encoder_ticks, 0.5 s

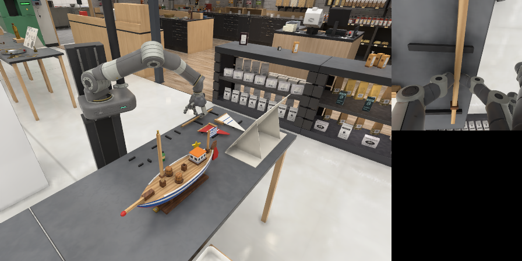R joints -36 62 53 97 138 -51 106, 198 590 27, -12 15 -98, -95 -30 7, 5, tips 0 -16 175, 30 106 171, 0 13 178, -30 108 170. Torso joints 815. Base. Camera 1353 -191 776, -71 46 -53, 54 84 1
1644,2751,2651,3149,3615,1465,3258,5,0,-16,175,30,106,171,0,13,178,-30,108,170,815,0,0,2048

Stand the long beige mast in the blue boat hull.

1683,2679,2682,3176,3659,1367,3228,0,0,-12,174,30,101,174,0,5,175,-30,112,168,815,0,0,2048
